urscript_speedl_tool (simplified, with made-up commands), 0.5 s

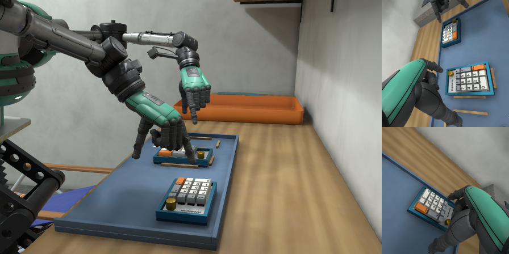R -55 232 626, 0 100 0, 98 0 -21, 72, tips 15 -12 123, 15 105 124, 7 44 74, -10 40 66, -21 40 59. L -5 216 913, 0 100 3, -25 -3 97, 72, tips 15 12 123, 15 -106 123, 6 -43 74, -10 -40 66, -21 -39 60. Base. Camera 347, 0 27 96, 100 1 0

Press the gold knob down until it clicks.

right: speedl(in_tool([0.000, 0.000, 0.000, 0.00, 0.00, 0.00]), a=5)
right: rq_move(64)
right: set_thumb([0.000, 0.000, 0.000])
right: set_index([0.000, 0.000, 0.000])
right: set_middle([0.000, 0.000, 0.000])
right: set_ring([0.000, 0.000, 0.000])
right: set_little([0.000, 0.000, 0.000])
left: speedl(in_tool([0.020, 0.064, -0.023, 0.04, 0.00, -0.42]), a=5)
left: rq_move(64)
left: set_thumb([0.000, 0.000, 0.000])
left: set_index([0.000, 0.000, 0.000])
left: set_middle([0.000, 0.000, 0.000])
left: set_ring([0.000, 0.000, 0.000])
left: set_little([0.000, 0.000, 0.000])
set_base([0.000, 0.000, 0.000])
